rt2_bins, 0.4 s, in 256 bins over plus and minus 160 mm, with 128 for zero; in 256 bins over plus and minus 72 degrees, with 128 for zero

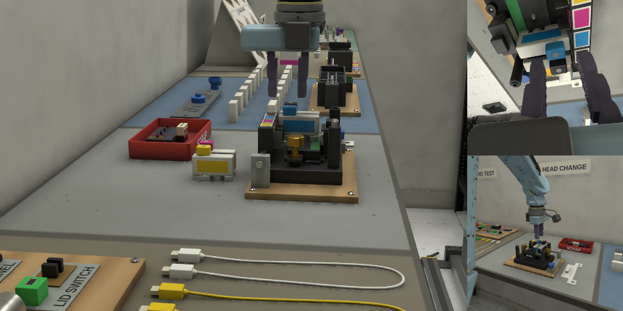R 448 16 974, 0 0 -100, 100 0 0, 29. Base. Camera 406 961 1141, 13 -95 -27, -99 -14 -1

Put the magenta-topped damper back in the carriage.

0 172 136 113 128 128 128 153 128 128 128
